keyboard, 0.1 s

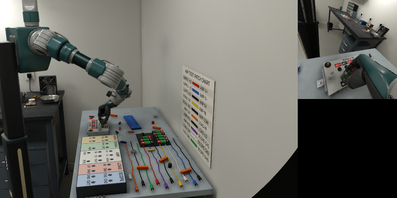R -272 561 1623, -19 96 -22, -82 -3 57, 5, tips 15 32 124, 16 60 126, 6 45 63, -10 43 56, -22 41 51. Base. Camera 627, 0 26 97, 100 1 0

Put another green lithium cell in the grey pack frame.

> x5
